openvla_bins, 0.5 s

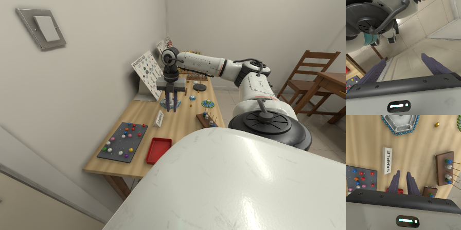R -7 -32 632, 1 78 63, 99 8 -11, 23. L -251 323 -83, 0 77 64, -50 55 -67, 128. Base. Head -60 39. Camera 488, 0 -77 -63

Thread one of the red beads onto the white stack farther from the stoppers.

43 154 128 129 169 163 46 128 128 128 128 128 128 255 128 128 128 128 128
